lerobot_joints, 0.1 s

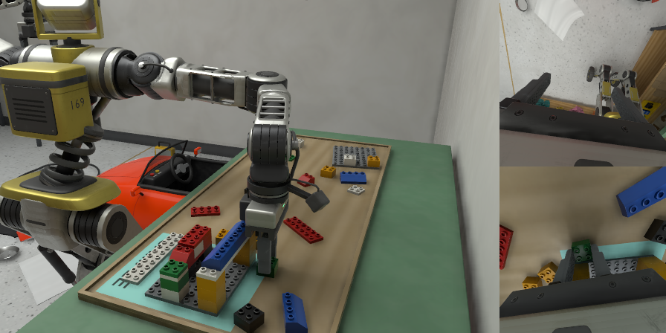R joints 144 93 38 73 92 87 -79, -251 -613 853, 0 0 -100, -100 -7 0, 30. L joints 14 113 12 118 123 -101 31, 288 364 1074, 0 0 -100, 0 -100 0, 110. Torso joints 340. Base. Camera -844 -800 1272, 87 32 -37, 35 -94 0
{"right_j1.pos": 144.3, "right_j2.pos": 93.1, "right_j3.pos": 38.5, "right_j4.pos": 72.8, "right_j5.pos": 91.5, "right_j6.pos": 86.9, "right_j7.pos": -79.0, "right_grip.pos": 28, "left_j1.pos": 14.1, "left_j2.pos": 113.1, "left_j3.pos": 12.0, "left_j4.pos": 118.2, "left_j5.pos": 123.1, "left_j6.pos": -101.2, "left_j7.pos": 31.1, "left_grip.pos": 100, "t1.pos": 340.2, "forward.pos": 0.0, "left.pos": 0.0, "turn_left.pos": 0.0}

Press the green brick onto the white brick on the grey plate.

{"right_j1.pos": 144.5, "right_j2.pos": 92.8, "right_j3.pos": 38.6, "right_j4.pos": 73.1, "right_j5.pos": 91.2, "right_j6.pos": 86.4, "right_j7.pos": -79.1, "right_grip.pos": 0, "left_j1.pos": 14.1, "left_j2.pos": 113.1, "left_j3.pos": 12.0, "left_j4.pos": 118.1, "left_j5.pos": 123.1, "left_j6.pos": -101.2, "left_j7.pos": 31.1, "left_grip.pos": 100, "t1.pos": 340.1, "forward.pos": 0.1, "left.pos": 0.0, "turn_left.pos": 0.0}
